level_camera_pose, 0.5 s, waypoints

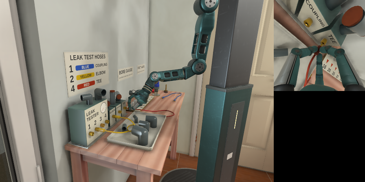R -36 343 959, -59 74 34, 11 -34 94, 11, tips 0 -15 151, 8 5 149, -15 9 151. Base. Camera 1211, 0 24 97, 100 -1 0
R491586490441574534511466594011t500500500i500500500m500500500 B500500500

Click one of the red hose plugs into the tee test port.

R489586491440573533510466593000t500504498i499500499m504496498
